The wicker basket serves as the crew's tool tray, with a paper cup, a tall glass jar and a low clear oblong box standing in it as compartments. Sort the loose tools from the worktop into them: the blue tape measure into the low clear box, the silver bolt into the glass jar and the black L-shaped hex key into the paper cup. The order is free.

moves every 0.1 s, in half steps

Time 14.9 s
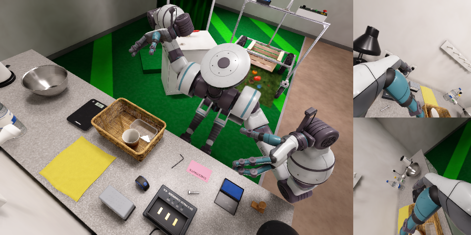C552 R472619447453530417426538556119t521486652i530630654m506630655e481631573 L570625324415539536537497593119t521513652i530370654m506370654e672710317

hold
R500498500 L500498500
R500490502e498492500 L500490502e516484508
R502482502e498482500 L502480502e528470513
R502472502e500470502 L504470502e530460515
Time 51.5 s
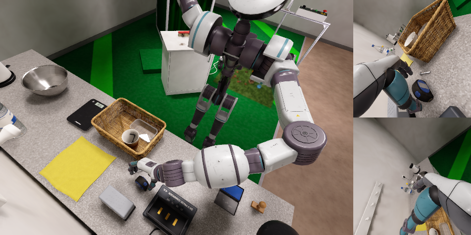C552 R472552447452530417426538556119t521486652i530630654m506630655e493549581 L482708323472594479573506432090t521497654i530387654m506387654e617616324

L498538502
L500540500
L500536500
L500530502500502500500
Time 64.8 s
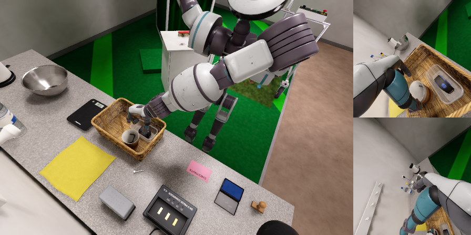C552 R472552447452530417426538556119t521486652i530630654m506630655e493549581 L469682377484597484581504442056t521494654i522391655m508446593e579553360

L473506403512506488500t500492497i500511491e481542483
L477510401512506488500t501492491i502510486e491562464
L483518398512506488500t502491485i503509484e499582450
L487524400512506488500t502491483i502508490e501594448
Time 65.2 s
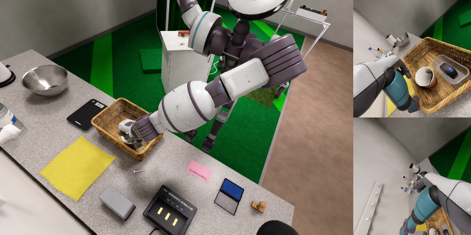C552 R472552447452530417426538556119t521486652i530630654m506630655e493549581 L464684360491599493579502439038t522483648i523405642m508446593e577565353

L491530404512506488500t501492489i501508496e501606450
L495534408512506488500t500492494i500503499e501616454
L500542414510504488500t500491499i501504500e499624460
L508554422510504488500t500502502i500502499e497630468
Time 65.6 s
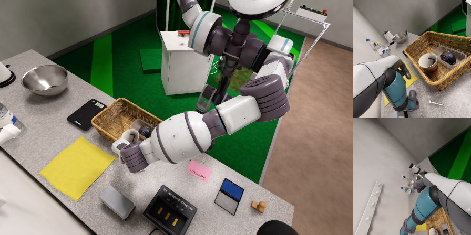C552 R472552447452530417426538556119t521486652i530630654m506630655e493549581 L463691338501600503575501434021t524471633i525413635m508446593e577589343

L516564440512506488500t500500501i501507498m500500497e495624482
L527570461512506488500t500500499i500502500m501500500e496612488
L532568485510506490500t500495498m500500501e504592492
L532560507508504490500t501494498i501503500m500500499e512568492
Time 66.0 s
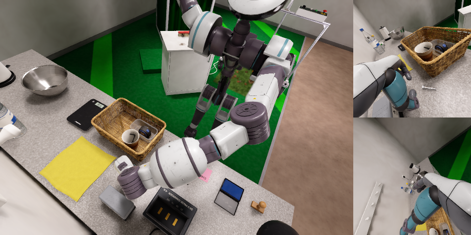C552 R472552446453530417426538556119t521486652i530630654m506630655e493549581 L467704329509599511573500432019t524471634i526417635m509446592e576614340

L527542517506504492500t500499500i500500501m500500501
L519528521i500501500m500500501
L508514514502502498500t500500501i499498500
Lt500499500
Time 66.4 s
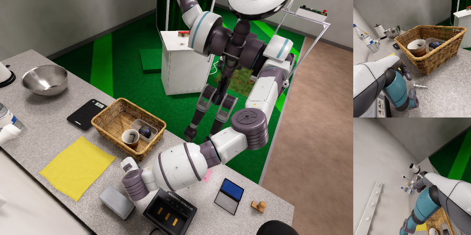C552 R472552447452530417426538556119t521486652i530630654m506630655e493549581 L473712332514598514571500430016t524468634i526418635m508446593e578619339

Li500499500
hold
hold
L500504504t500502500i500498500
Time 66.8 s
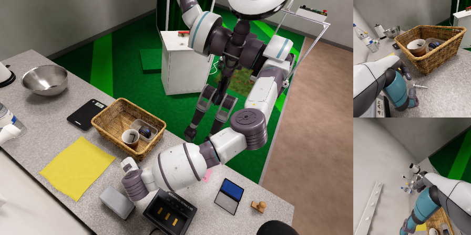C552 R472552447452530417426538556119t521486652i530630654m506630655e493549581 L473712332514598514571500430015t524467633i526417635m508446593e578619339

L498508508
L496522514
L495534520
L495548524
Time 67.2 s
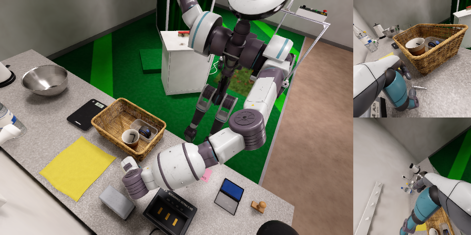C552 R472552447452530417426538556119t521486652i530630654m506630655e493549581 L472716335514598514571500430018t524469633i526415635m508446593e577621339

L495552522
L496548516
L498540508
L500530502
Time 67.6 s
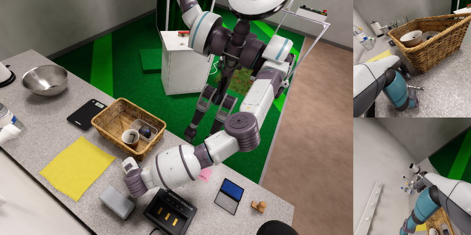C552 R472552447452530417426538556119t521486652i530630654m506630655e493549581 L471726339515598515571500430018t524469633i526415635m508446593e575628341

L500522500500500500500
L500514500
L500510502
hold
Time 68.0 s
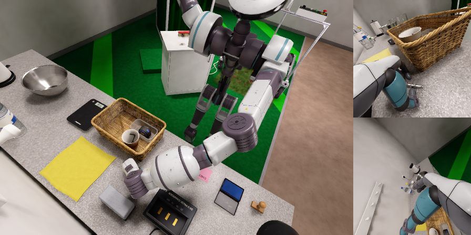C552 R472552447452530417426538556119t521486652i530630654m506630655e493549581 L471729339514598515571500430018t524469633i526415635m508446593e575630342

hold
hold
L500506500t500499501i500501501
L500504500t500496501i500504501
